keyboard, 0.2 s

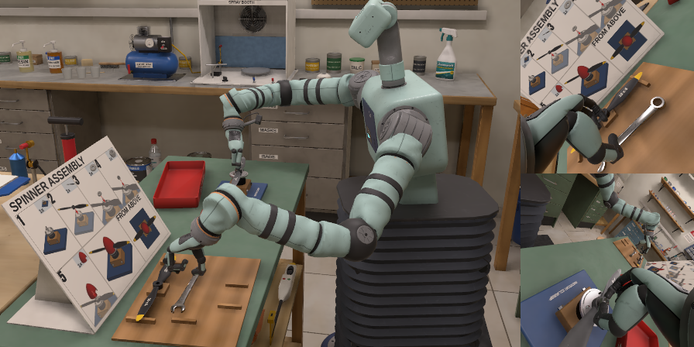R -74 597 1563, 0 100 1, 0 1 -100, 3, tips 15 27 90, 15 49 92, 6 36 54. L -167 636 1033, -1 100 0, 98 1 -19, 14, tips 14 -20 91, 14 -58 91, 5 -37 62. Base. Camera 683, 0 36 93, 100 1 0

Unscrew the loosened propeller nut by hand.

R> d1 q22 x3 middle 0 1 0
